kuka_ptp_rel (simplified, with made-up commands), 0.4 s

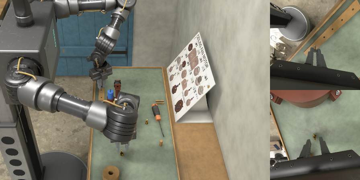R joints 90 29 -121 116 -62 -13 -107, 425 -217 65, 0 0 -100, 98 19 0, 29. L joints 91 17 -128 135 -61 -25 -38, 319 180 71, 0 0 -100, 86 51 0, 11. Torso joints 811. Base. Camera 405 -1148 1294, 5 73 -69, 100 -4 4

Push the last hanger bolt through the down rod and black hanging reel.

R: PTP_REL {A1 0.05, A2 -0.34, A3 0.05, A4 0.02, A5 -0.18, A6 0.04, A7 0.40}
L: PTP_REL {A1 3.88, A2 7.30, A3 2.69, A4 3.56, A5 1.80, A6 2.46, A7 -6.08}
L: GRIP(0.0)
